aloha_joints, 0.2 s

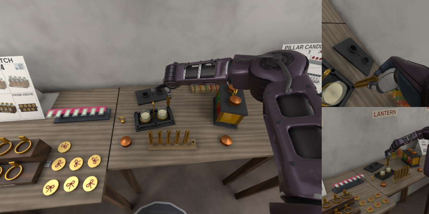R joints 98 14 -119 81 60 -51 69, 607 0 124, 3 -13 -99, 97 26 0, 3, tips 13 28 105, 14 50 106, 6 37 55, -8 35 48, -18 34 44. Torso joints 672. Base. Head 4 50. Camera 129 4 589, 64 5 -76, 7 -100 0
[1.703, 0.242, -2.081, 1.419, 1.053, -0.886, 1.200, 0.03, 0.013, 0.028, 0.105, 0.014, 0.050, 0.106, 0.006, 0.037, 0.055, -0.008, 0.035, 0.048, -0.018, 0.034, 0.044, 0.672, 0.000, 0.000, 0.000, 0.069, 0.869]

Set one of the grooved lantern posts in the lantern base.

[1.703, 0.246, -2.082, 1.426, 1.048, -0.887, 1.204, 0.00, 0.015, 0.038, 0.103, 0.015, 0.040, 0.103, 0.005, 0.037, 0.055, -0.008, 0.035, 0.049, -0.018, 0.034, 0.044, 0.673, 0.000, 0.000, -0.001, 0.069, 0.869]
